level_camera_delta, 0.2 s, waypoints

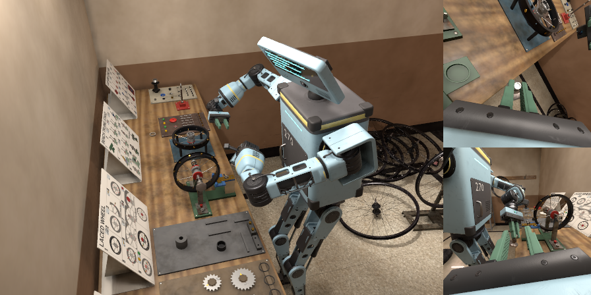R -2 971 1566, 25 1 -97, -95 -20 -25, 32. L 47 1070 1415, -31 71 63, 53 -42 74, 13. Base. Camera 1166, -1 58 82, 100 1 0

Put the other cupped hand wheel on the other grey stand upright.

R500500500500500500500 L529477471518466455487 B500500500
